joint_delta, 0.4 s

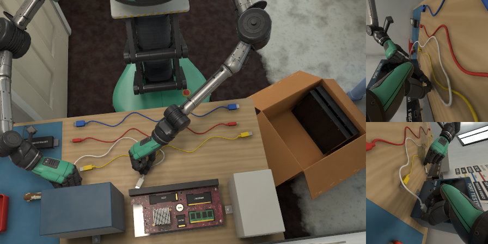R joints 67 49 -54 63 108 -56 -104, 675 -295 59, 58 2 -81, 4 100 5, 14, tips 15 26 124, 15 67 126, 7 43 74, -10 40 66, -22 39 59. L joints 90 18 -105 74 85 -16 -52, 633 -80 13, 66 -10 -74, 12 99 -3, 0, tips 15 -41 123, 17 -52 124, 7 -45 63, -10 -42 56, -22 -42 51. Torso joints 227. Base. Camera 883 12 1004, -37 5 -93, 13 99 0

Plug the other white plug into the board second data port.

R500499500499500500500499t500500500i500500500m500500500r500500499l500500500 L512492486538233468827500t501495498i501503499m500500500r499500500l500500500 B500500500
